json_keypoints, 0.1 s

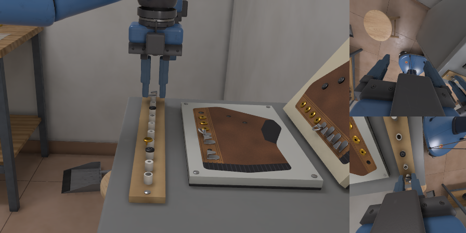R 501 3 19, 0 0 -100, -97 22 0, 21. L 566 203 49, 0 0 -100, 0 -100 0, 94. Base. Camera 350 -703 266, 25 89 -38, 97 -24 5
{"right": {"points": [501.5, 3.2, 139.4, 521.2, -1.2, 19.3, 481.3, 8.0, 19.4]}, "left": {"points": [566.3, 203.3, 169.0, 566.3, 146.3, 49.0, 566.3, 260.3, 49.0]}, "base": [0.0, 0.0, 0.000]}

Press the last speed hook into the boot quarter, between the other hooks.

{"right": {"points": [501.6, 3.1, 139.6, 511.1, 1.1, 19.6, 491.6, 5.6, 19.6]}, "left": {"points": [566.3, 203.2, 169.0, 566.3, 146.2, 49.0, 566.3, 260.2, 49.0]}, "base": [0.0, 0.1, 0.000]}
